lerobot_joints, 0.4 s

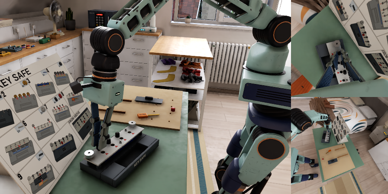R joints -31 60 31 72 -31 49 -14, 448 497 82, 4 13 -99, 99 -16 2, 13. Torso joints 438. Base. Camera 120 995 476, 33 -86 -40, -92 -38 5
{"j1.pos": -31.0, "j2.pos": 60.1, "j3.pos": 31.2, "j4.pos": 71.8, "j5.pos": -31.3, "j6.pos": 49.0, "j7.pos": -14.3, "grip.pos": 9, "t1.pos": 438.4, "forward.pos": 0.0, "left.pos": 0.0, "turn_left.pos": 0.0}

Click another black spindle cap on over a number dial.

{"j1.pos": -31.2, "j2.pos": 60.8, "j3.pos": 30.9, "j4.pos": 71.7, "j5.pos": -31.5, "j6.pos": 48.4, "j7.pos": -14.3, "grip.pos": 5, "t1.pos": 438.4, "forward.pos": 0.0, "left.pos": 0.0, "turn_left.pos": 0.0}
